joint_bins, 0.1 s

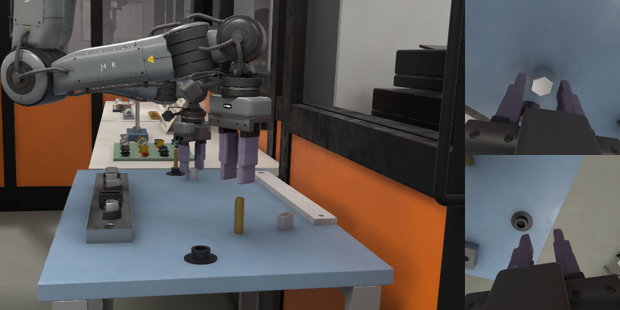R joints -9 -7 27 118 -8 -106 -51, 331 -376 153, 0 0 -100, 51 -86 0, 31. L joints -14 -1 8 101 -10 -87 -53, 344 278 36, 0 0 -100, -82 -57 0, 45. Torso joints 587. Base. Camera 144 -1240 333, 20 97 -17, 98 -20 3

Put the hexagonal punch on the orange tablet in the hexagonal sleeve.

128 128 128 128 128 128 128 84 128 128 128 127 128 129 128 45 128 128 128 128
